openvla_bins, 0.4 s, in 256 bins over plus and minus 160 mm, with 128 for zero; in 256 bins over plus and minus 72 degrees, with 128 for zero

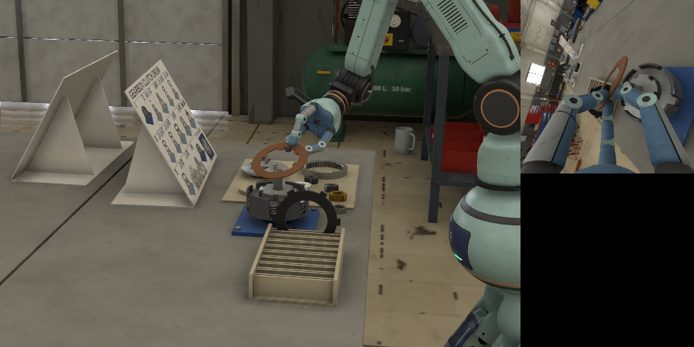R 72 -62 1837, -56 56 -61, 18 80 57, 7, tips 0 -6 146, 12 8 146, -12 8 147. Base. Camera 644, 1 -96 -29

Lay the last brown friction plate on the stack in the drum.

127 151 151 120 130 132 0 128 128 128 128 128 128 128 128 128 128 128 128
